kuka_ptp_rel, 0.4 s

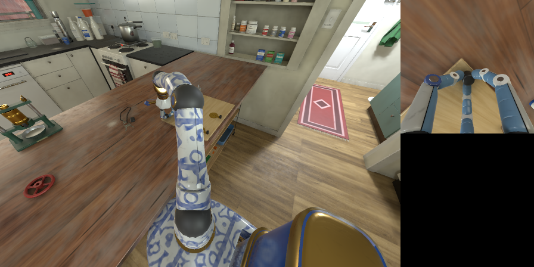R joints 58 39 31 73 -20 62 43, 520 -371 28, 17 -9 -98, 32 -94 14, 19, tips 0 -15 145, 16 9 146, -16 9 146. Torso joints 421. Base. Head -58 46. Camera -17 83 557, 37 -59 -72, -84 -53 0

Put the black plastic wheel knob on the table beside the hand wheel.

PTP_REL {A1 -0.55, A2 -1.26, A3 0.10, A4 -4.50, A5 1.18, A6 5.37, A7 -1.12}
GRIP(4.3)
